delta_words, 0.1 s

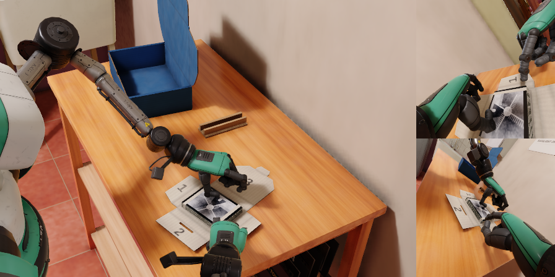R 32 907 744, 5 94 34, 10 -35 93, 0, tips 33 76 96, 29 110 121, 5 40 64, -10 38 59, -22 37 54. L 58 892 903, 43 89 -11, -87 45 20, 29, tips 16 -16 107, 16 -77 108, 6 -44 74, -10 -40 66, -22 -39 60. Camera 924, 0 62 78, 100 0 0

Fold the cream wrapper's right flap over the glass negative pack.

R right 45 up 1 near 21 tipnear 2 ccw 3 tipleft 1t500502498i500501500m500500500r500500500l500500500 L left 1 down 8 tipright 1 open 1t502503500i500500500m500500500r500500501l500500500
